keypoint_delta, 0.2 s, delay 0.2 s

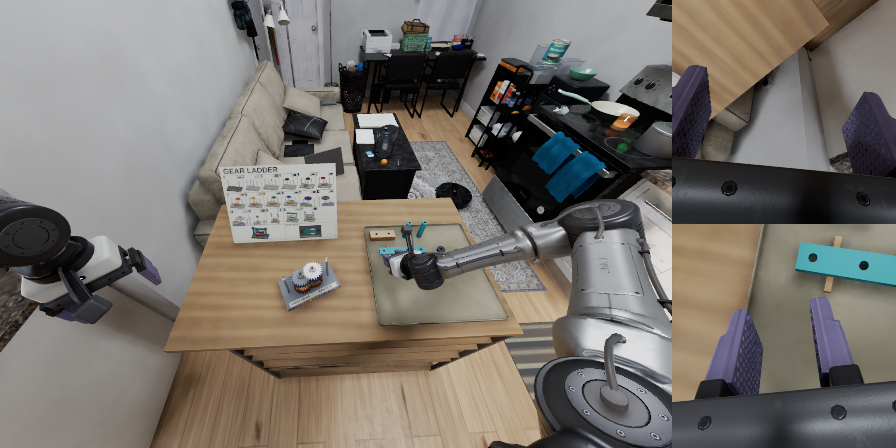R 188 644 393, -26 71 66, 93 0 37, 36. L -378 375 161, 0 100 0, -77 0 -64, 94. Base. Head -40 50. Camera 751, 0 77 64, 100 0 0

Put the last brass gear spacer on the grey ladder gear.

R590524530499499500499499501 L500500500 E500500
